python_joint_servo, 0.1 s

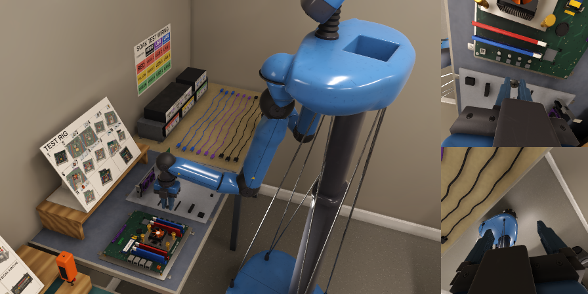R joints 35 0 114 0 -113 -18, 360 -411 95, 0 0 -100, -29 -96 0, 94. L joints 27 4 105 0 -109 81, 414 386 73, 0 -1 -100, 95 32 0, 19. Torso joints 831. Base. Camera -344 1247 1178, 42 -70 -58, -83 -55 5
right.servo_j([0.613, -0.006, 1.986, 0.005, -1.979, -0.314])
right.gripper.move(0.094)
left.servo_j([0.477, 0.071, 1.824, 0.006, -1.897, 1.419])
left.gripper.move(0.019)
torso.move(0.831)
base.move(0.000, 0.000, 0.000)

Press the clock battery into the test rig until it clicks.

right.servo_j([0.612, -0.006, 1.986, 0.005, -1.979, -0.313])
left.servo_j([0.580, 0.183, 1.711, 0.006, -1.896, 1.282])
left.gripper.move(0.017)
